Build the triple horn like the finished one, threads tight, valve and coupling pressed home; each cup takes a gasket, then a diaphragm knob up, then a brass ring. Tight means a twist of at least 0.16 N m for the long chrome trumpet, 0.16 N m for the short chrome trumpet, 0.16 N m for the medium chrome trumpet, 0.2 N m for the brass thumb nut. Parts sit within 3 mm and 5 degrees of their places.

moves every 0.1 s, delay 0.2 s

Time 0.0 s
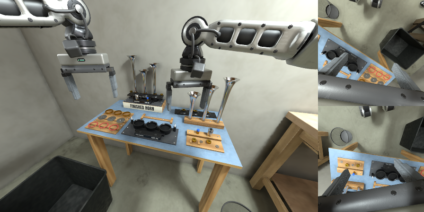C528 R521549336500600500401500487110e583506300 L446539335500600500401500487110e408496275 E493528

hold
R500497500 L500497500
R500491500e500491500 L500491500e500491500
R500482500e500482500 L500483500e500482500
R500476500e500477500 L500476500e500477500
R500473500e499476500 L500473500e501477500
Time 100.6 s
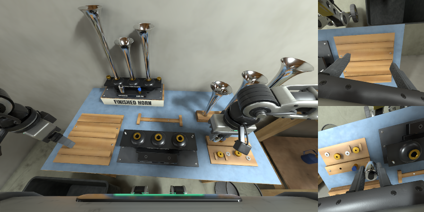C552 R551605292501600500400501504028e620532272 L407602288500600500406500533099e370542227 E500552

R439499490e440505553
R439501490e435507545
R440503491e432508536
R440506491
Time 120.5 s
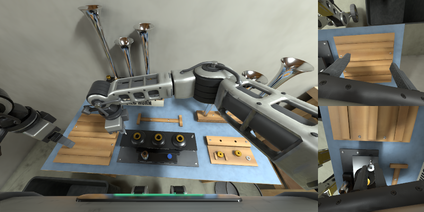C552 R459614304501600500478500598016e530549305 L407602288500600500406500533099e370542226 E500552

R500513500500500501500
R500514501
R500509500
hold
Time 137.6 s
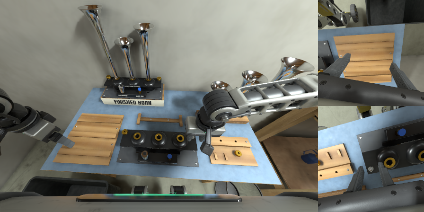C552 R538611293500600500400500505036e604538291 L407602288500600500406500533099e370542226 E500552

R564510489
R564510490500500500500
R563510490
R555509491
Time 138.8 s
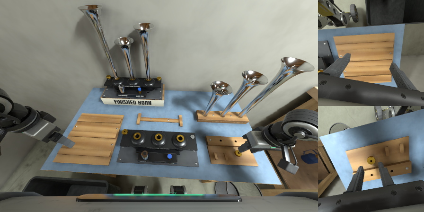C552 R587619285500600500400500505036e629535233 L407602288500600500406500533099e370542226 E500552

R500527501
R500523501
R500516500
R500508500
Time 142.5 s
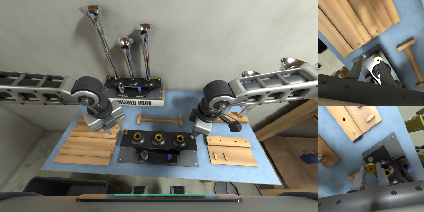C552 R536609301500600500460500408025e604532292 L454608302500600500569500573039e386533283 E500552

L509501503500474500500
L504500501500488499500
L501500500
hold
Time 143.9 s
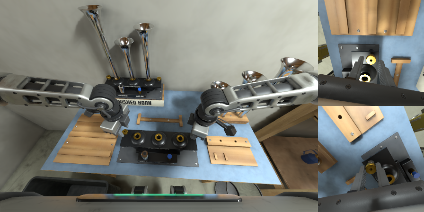C552 R536617301501600500460500408025e603536292 L459617304501600500526500597036e391538289 E500552

L500502500
hold
hold
L500500500500500500476
hold
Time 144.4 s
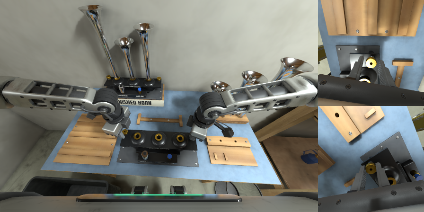C552 R536620301500600500460500408024e603538293 L459619304500600500526500597036e392540290 E500552

hold
hold
R501500501500513500500 L500500500500513500500e501494502
R501500501500536500500 L500500500500536500500
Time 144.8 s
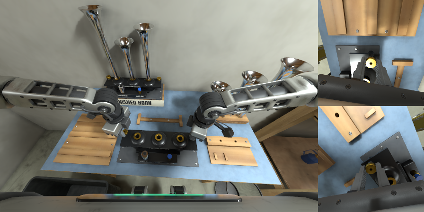C552 R536620301500600500460500408024e603538293 L459619304500600500526500597024e392540289 E500552

R501500501501553500500 L500500500500553500500
R501500500500559500500 L500500500500558500500e503493503
R501500500500560500500 L500500500500559500500
R501501500500561499500 L500500500501559500500e503491503
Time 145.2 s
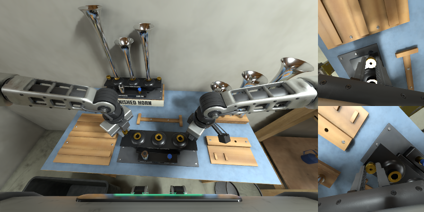C552 R536620301500600500425500433024e604540292 L459619304500600500565500576024e393538290 E500552

R501501500500561499500 L500500500501560500500
R501501500500560500500 L500500500500560500500
R501501500500560500500e501507497 L500500500500559500500e504490503
R501501500500560499500 L500500500500559500500
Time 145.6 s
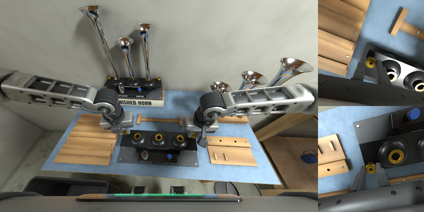C552 R536620301500600500401500515024e605545290 L459620304500600500600500501024e394535292 E500552

R500501500500560499500 L500500500500560500500
R500501500500560500500 L500500500500560500500e504491503
R500501500500559500500 L500500500500559500500
R500501500500559500500 L500500500500559500500
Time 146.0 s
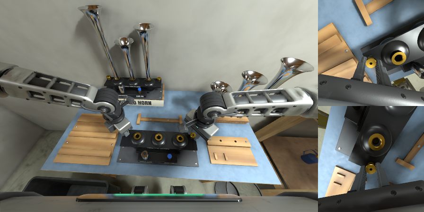C552 R536620301500600500448500585024e605548288 L459620304500600500565500424024e396531293 E500552

R500501501500560500500 L499500500500560500500e499502499
R500501501500560500500 L499500501500560500500
R500501501500560500500e500507497 L499500501500559500500
R500501501500560500500 L500500501500559500500e500501500
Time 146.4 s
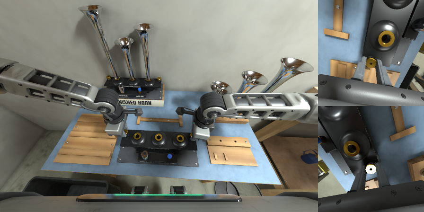C552 R536620301500600500531500595024e606552286 L459620304500600500484500401024e397529294 E500552

R500501501500560500500 L500500501500559500500
R500501501500560500500 L500500501501560500500
R500501501500560500500 L500500501500560500500e500500500
R500501501500560500500 L500500501500560500500
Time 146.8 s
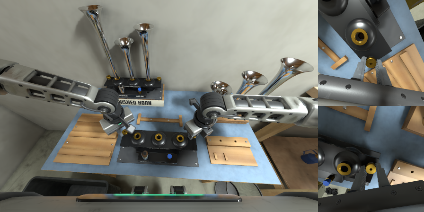C551 R536620301500600500593500537024e606556285 L459620304500600500415500447024e397530294 E500552

R500501501500559500500 L500500501500559500500
R500501501500559500500e499509496 L500500501500559500500e500498500
R501501501500560500500 L500500501500560499500e498504498
R501501501500560500500 L500500501500560500500
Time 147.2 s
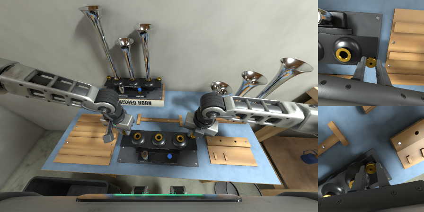C551 R536620301500600500588500453024e606560283 L459620304500600500405500531024e397529294 E500552

R501501501500547500500 L500500501500547500500
R501501501500524500500 L500500501500523500500
hold
L500500501500501500500
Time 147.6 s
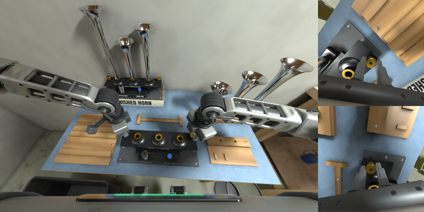C551 R536620301500600500528500404024e606564281 L459620304500600500456500590024e397529294 E500552

hold
hold
R501501501500500499510 L500500501500499500510
hold
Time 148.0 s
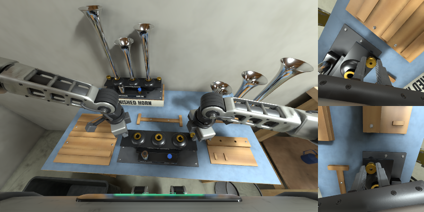C551 R536620301500600500522500402024e606564280 L459620304500600500462500592024e398529294 E500552

hold
hold
R499499499500486501500 L500500499500487500500
R499500500500463501500 L500501499500464500500
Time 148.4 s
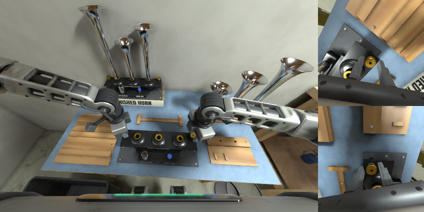C552 R537620301501600500522500402034e605565280 L459620304500600500461500592034e397528294 E500552

R500500500500447500500 L500501499500447500500
R500500500500441500500e501488507 L500500500500442500500e496507497
R500500500500440500500 L500500500500441500500
R500500500500441500500 L500500500500440500500
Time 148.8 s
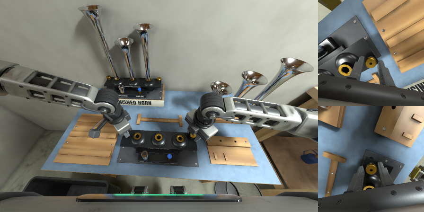C552 R536620301500600500562500421034e606563281 L459620304500600500425500567034e396531293 E500552

R500500499500441500500 L500500499500440500500
R500500500500440500500e500489505 L500500500500440500500e496507498
R500500500500440500500 L500500500500440500500
R500500501500440500500 L500500500500440500500
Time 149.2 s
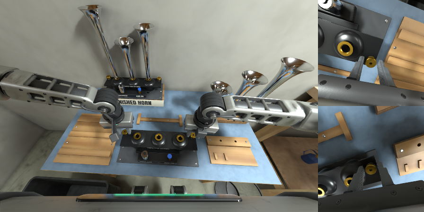C552 R536620301500600500600500496034e606558284 L459620304500600500401500486034e395534292 E500552

R500500500500440500500 L500500500500441500500
R500500500500441500500 L500500500500441500500e497507497
R500500500499441500500e499488506 L500500500500440500500
R500499500499440500500 L500500500500440500500
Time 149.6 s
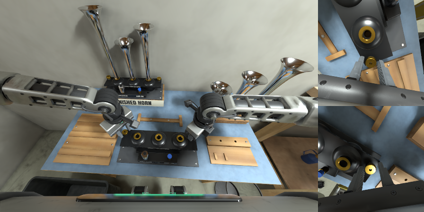C552 R537620301500600500567499574034e606554286 L459620304500600500447500415034e393538291 E500552

R500499500500440500500 L500500500500440500500
R500500500500440500500 L500500500500441500500
R500500500500441500500 L500500500500441500500e498506497
R500500500500441500500 L500500500500440500500
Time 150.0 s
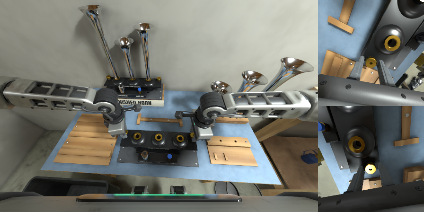C552 R537620301500600500486500599034e606550288 L459620304500600500530500405034e392541289 E500552

R500500500500440500500 L500500500500440500500
R500500500499440500500e498489505 L500500500500440500500
R500500500499440500500 L500500500500441500500
R500500500500441500500 L500501500500441500500e500507498
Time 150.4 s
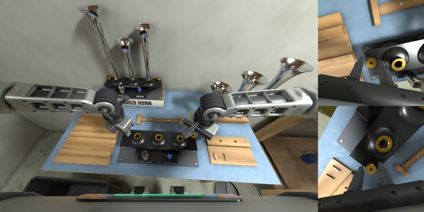C552 R537620301500600500416500554034e605547289 L459620304500600500592499462034e391545288 E500552

R500500500500441500500 L500501500500440500500
R500500500500440500500e496489505 L500500500500440500500
R500500500500440500500 L500500500499440500500
R500500500500440500500 L500500500500440500500
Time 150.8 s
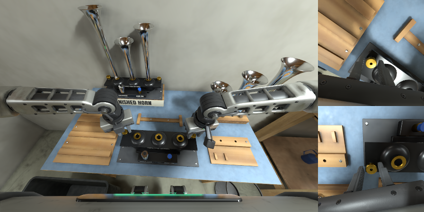C552 R537620301500600500404500470034e604542291 L459620304501600500589499546034e391548286 E500552

R500500500500453500500 L500500500500453500500e500505498
R500500500500477500500 L500500500500477500500
R500500500500494500477 L500500500500494500478
hold
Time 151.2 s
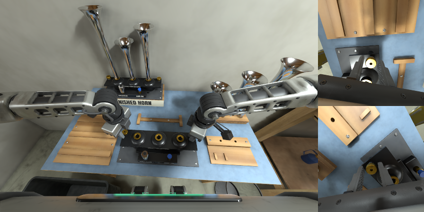C552 R537620301500600500456500410034e603538292 L459620304500600500528499596034e390552285 E500552

hold
hold
R500500501500513500500 L501500500500513500500
R500500501500536500500 L501500500500536500500
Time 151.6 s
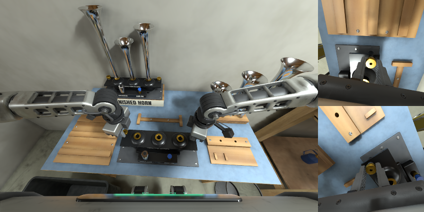C552 R537620301500600500461500408024e603538292 L459620304500600501523499597025e390551285 E500552

R500500501500553500500 L501500500500553500500
R500500501500560500500e502508497 L501500500500559500500e502490505
R500500501500561500500 L500500500500559500500
R500500501500560500500 L500500499500559500500
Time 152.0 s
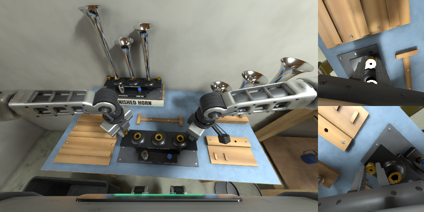C552 R536620301500600500426500433024e604541292 L459620304500600500562500578025e390550285 E500552

R500500501500560500500 L500500499500559500500
R501500501500561500500 L500500499500559500500e502491504
R501500501500561500500 L500500499500559500500
R501500501500560500500e501506497 L500500499500559500500
